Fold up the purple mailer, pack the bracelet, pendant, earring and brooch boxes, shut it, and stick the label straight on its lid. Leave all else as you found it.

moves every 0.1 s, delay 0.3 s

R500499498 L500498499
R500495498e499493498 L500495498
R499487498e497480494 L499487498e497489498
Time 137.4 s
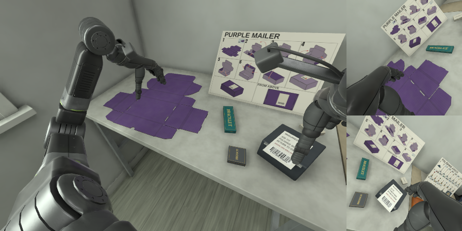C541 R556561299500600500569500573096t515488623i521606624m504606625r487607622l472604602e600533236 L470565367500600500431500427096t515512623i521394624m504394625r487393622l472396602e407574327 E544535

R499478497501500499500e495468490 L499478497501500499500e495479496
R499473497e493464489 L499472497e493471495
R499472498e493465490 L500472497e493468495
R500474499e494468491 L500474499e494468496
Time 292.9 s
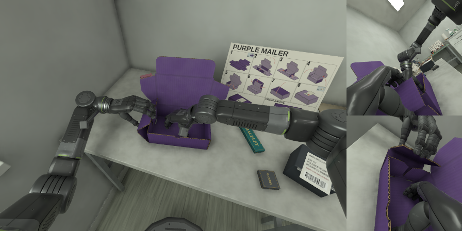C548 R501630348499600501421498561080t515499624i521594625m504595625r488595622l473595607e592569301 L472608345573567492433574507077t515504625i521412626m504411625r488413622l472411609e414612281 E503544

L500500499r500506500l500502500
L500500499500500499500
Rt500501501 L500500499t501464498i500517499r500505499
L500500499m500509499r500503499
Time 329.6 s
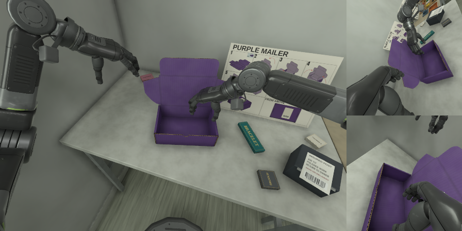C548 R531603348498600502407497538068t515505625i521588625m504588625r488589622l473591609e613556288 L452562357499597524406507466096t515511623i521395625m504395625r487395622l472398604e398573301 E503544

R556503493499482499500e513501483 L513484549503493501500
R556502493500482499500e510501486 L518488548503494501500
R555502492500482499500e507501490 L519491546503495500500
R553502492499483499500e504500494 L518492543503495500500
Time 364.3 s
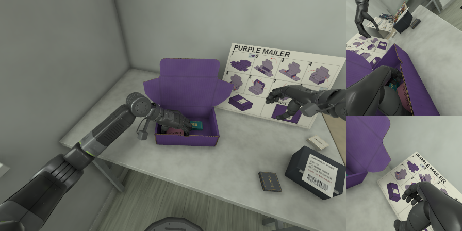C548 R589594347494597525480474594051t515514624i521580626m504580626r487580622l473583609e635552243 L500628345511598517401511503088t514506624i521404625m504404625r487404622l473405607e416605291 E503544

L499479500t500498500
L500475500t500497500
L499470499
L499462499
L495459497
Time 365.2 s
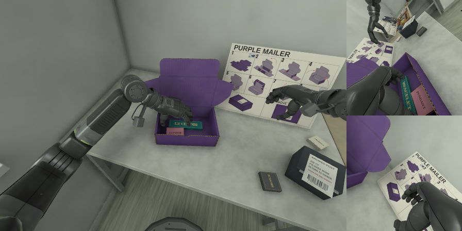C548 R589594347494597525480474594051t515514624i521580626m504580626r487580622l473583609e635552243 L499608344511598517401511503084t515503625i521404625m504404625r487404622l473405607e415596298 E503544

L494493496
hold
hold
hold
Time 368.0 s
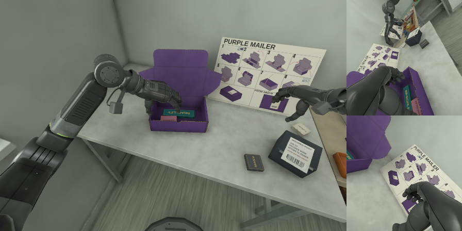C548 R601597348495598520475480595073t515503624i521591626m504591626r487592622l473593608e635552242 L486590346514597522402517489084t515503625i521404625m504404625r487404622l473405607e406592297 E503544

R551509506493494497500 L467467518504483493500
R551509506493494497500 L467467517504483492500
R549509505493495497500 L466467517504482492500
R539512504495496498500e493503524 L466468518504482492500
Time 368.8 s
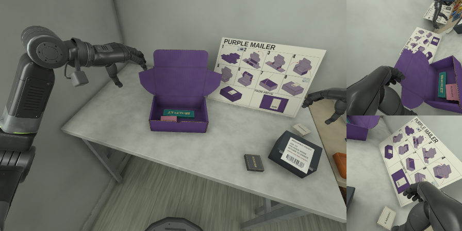C548 R640607352499600501461499592076t515501624i521592626m504592626r487593622l473593608e631554257 L460564362520589540425540448084t515503625i521404625m504404625r487404622l473405607e393585292 E503544

L467467517503482493500
R499499499 L467467518504482492500
L467468518504483492500
L468468518504483492500
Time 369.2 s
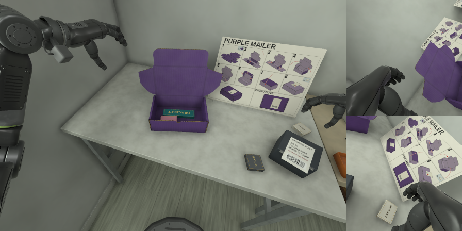C548 R641612352500600500460500592076t515501624i521592626m504592626r487593622l473593608e631556258 L447550369518585549445550434084t515503625i521404625m504404625r487404622l473405607e391580292 E503544

L468467517504482492500
L470468516504483493500
L472471515504485494500
L477477512503487495500
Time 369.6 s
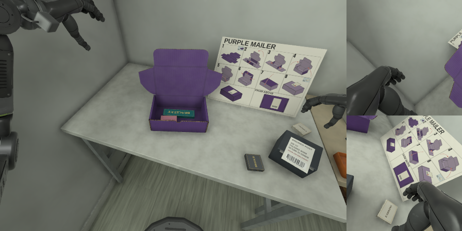C548 R641612352500600500460500592076t515501624i521592626m504592626r487593622l473593608e631556258 L433537378515580558469559426084t515503625i521404625m504404625r487404622l473405607e391575295 E503544

L484484508502491496500
L491491504501495498500
hold
hold
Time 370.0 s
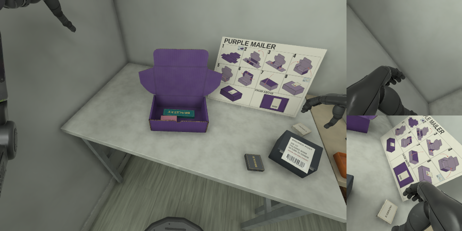C548 R641612352500600500460500592076t515501624i521592626m504592626r487593622l473593608e631556258 L424527383510577563488564424084t515503625i521404625m504404625r487404622l473405607e392570297 E503544

hold
L499499499
hold
R500497500
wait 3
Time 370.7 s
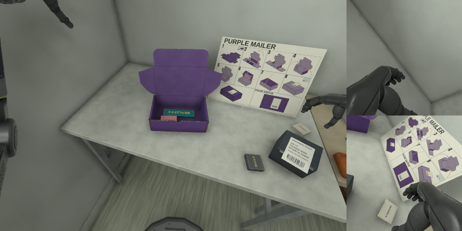C548 R641612352500600500460500592076t515501624i521592626m504592626r487593622l473593608e631556258 L423526384509577563489564424084t515503625i521404625m504404625r487404622l473405607e393569298 E503544

R495506497t500504500i500496500m500496500r501496500l500498501
R492514496500501500500t500507501i500498500m500499500
R492519496t500503500m500499500r500499500
R493520496500501500500t500503500i500499500m500499500r500499500
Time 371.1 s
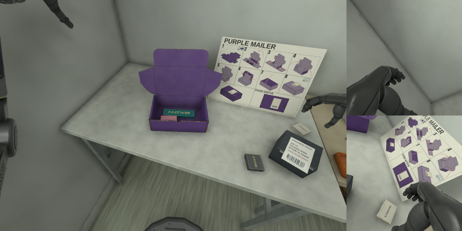C548 R641612352500600500460500592076t515501624i521592626m504592626r487593622l473592608e631556258 L423526384509577563489564424084t515503625i521404625m504404625r487404622l473405607e393569298 E503544

R494518497t500509500i500495500m500497500
R496515498t500501500i500499500m500499500
R498513499t500497500m500499500
R499513499
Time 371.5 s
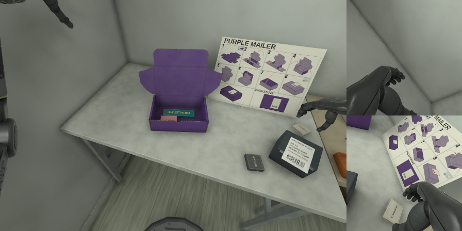C548 R638620351500600500462500592067t515507625i521589626m504590626r488590622l473591609e631558256 L423526384509577563489564424084t515503625i521404625m504404625r487404622l473405607e393569298 E503544

R499514499t500497500
R499512499
R499507499
R499501500
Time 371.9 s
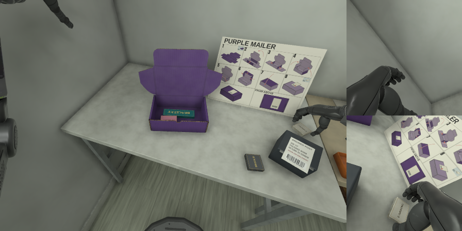C548 R638627351500600500462500592067t515506625i521588626m504589626r488589622l473591609e631560257 L423526384509577563489564424084t515503625i521404625m504404625r487404622l473405607e393569298 E503544

hold
hold
hold
Rt500504500i500496500m500495500r500496500l500495500
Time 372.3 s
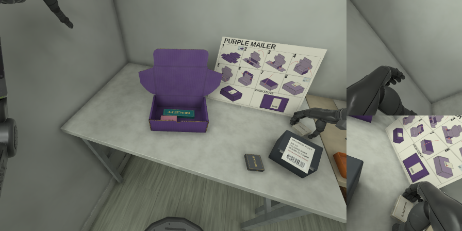C548 R638630351500600500462500592068t515506625i521589626m504589626r488589622l473591609e630561258 L423526384509577563489564424084t515503625i521404625m504404625r487404622l473405607e393569298 E503544

hold
Ri500496500m500495500r500496500l499495500
Rt500503500i500496500m500495500r500495500l499495500
Rt500504500i500496500m500495500r500495500l500494500
Ri500495500m500495500r500495500l500495500
Rt500504500i500495500m500494500r500495500l500494500
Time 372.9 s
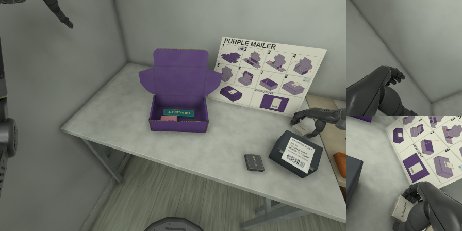C548 R638630351500600500462500592059t515509625i521584626m504583626r488585622l472584609e630561258 L423526384509577563489564424084t515503625i521404625m504404625r487404622l473405607e393569298 E503544

Rt500499500i500495500m500500499r500495500l500494500
Ri500499500m500499500r500494500l500497500
Rt500509499i500497499m500497499r500499500
Rt501517498i500493499m500495499r500497499
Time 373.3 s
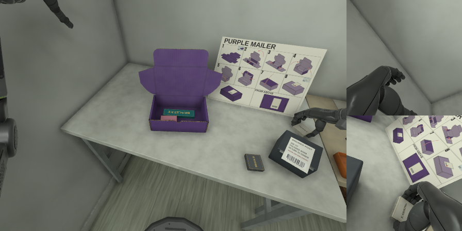C548 R638630351500600500462500592052t515511625i521579626m504578626r488578622l472576609e630561258 L423526384509577563489564424084t515503625i521404625m504404625r487404622l473405607e393569298 E503544

Rt501522497i500490499m500494499r500496499
R499494499
R499485499t500522497i500488498m500492499l500498500
R499475499
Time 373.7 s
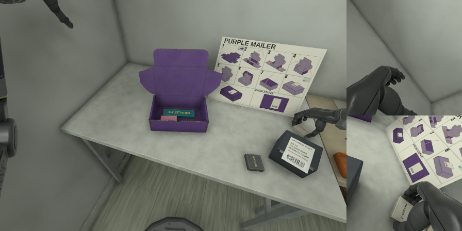C548 R638630351500600500462500592050t516512624i521577625m504577625r488577622l472574609e630561258 L423526384509577563489564424084t515503625i521404625m504404625r487404622l473405607e393569298 E503544

R499469499e502487494
R498463499m500493498e503484496
R495455500e502485494
R483458501500496500500
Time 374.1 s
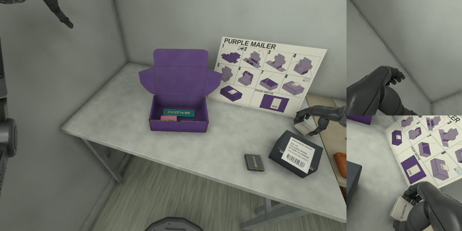C548 R638623351500600500462500592049t516512624i521577625m504576626r487576622l472573609e631558256 L423526384509577563489564424084t515503625i521404625m504404625r487404622l473405607e392569298 E503544

R467467502500491500500
R452480503500487500500
R445489504500486500500
R443494504500485500500
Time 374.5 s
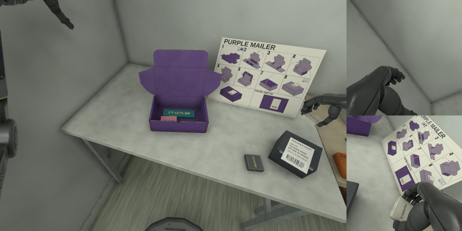C548 R633608352500600500458500591049t516512624i521576625m504576625r487576622l472573609e632554255 L423527384509577563489564424084t515503625i521404625m504404625r487404622l473405607e392570298 E503544

R443496504500485500500e495499515
R443496504500485500500e494498516
R444497504500485500500t499522496e492499520
R444497503500485501500
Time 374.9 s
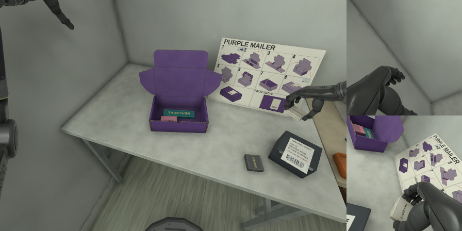C548 R611604353500600500441500580049t516512625i521576625m504576625r487576622l472573609e631554259 L423527384509577563489564424084t515503625i521404625m504404625r487404622l473405607e393570298 E503544

R443496504500485501500
R444496504500485500500
R444497504500485500500
R444497504500485500500e481499529
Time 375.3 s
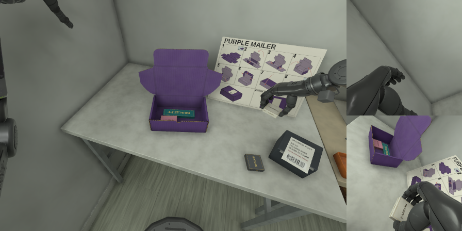C548 R588602355500600500425500566049t516512624i521576625m504576625r487576622l472573609e627554268 L423526384509577563489564424084t515503625i521404625m504404625r487404622l473405607e393569298 E503544

R444496504500486500500e478498531
R444496504500486501500e476499531
R444497503500485501500e474501530
R444497503500485500500
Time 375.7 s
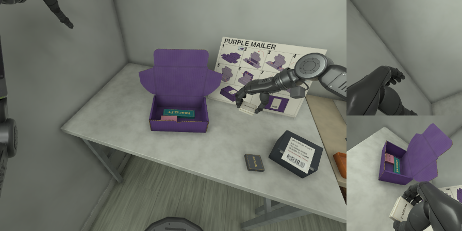C548 R564602357501600500412501548049t516512624i521576625m504576625r487576622l472573609e619554280 L423526384509577563489564424084t515503625i521404625m504404625r487404622l473405607e393569298 E503544

R443496504501485500500
R446497504501486500500
R449497503500487500500e463500527
R457497502500488500500e466498522
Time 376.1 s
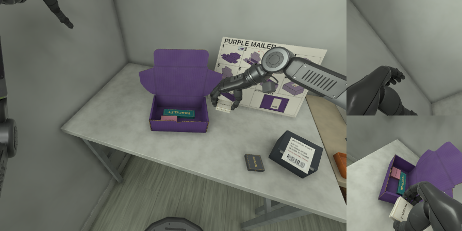C548 R541601359500600500404501528049t516512624i521576625m504576625r487576622l472573609e607554293 L423526384509577563489564424084t515503625i521404625m504404625r487404622l473405607e393569298 E503544

R467497502501491501500
R480497501501494501500
R492498499
R499499499
